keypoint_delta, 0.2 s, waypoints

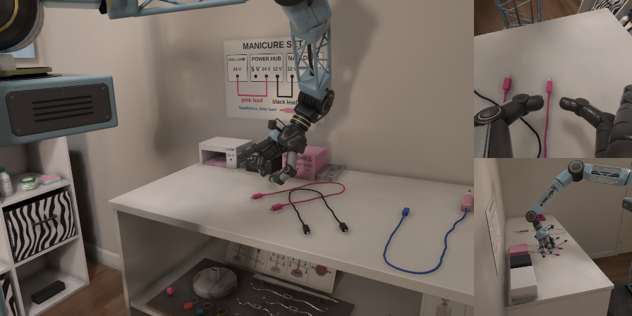R 74 364 1065, -56 80 -21, -49 -11 87, 25, tips 0 -27 158, 30 125 157, 0 21 159, -30 124 157. Base. Camera 420, -1 27 96, 100 4 0

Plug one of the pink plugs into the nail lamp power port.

R500500501499500503503501495t500501500i500499500m500499500r500501500 B500500500
